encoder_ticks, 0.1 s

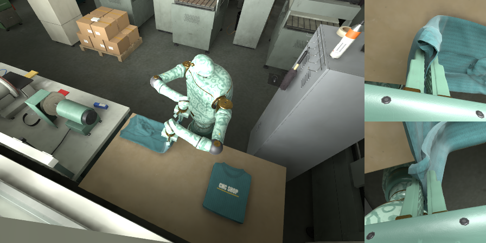R joints 104 -5 -86 105 136 -122 114, 316 79 234, 6 -8 -99, 61 -79 10, 7. L joints 96 48 -83 109 125 -109 -44, 477 197 214, 7 -8 -99, 62 -78 11, 5. Torso joints 315. Base. Camera 714 747 1283, -31 -50 -81, -87 50 2
3226,1987,1075,3241,3600,665,3348,7,3143,2591,1107,3293,3471,803,1542,5,315,0,0,2048

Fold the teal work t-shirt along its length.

3223,1937,1078,3200,3597,658,3339,8,3143,2654,1108,3330,3481,799,1542,4,315,3,-9,2026
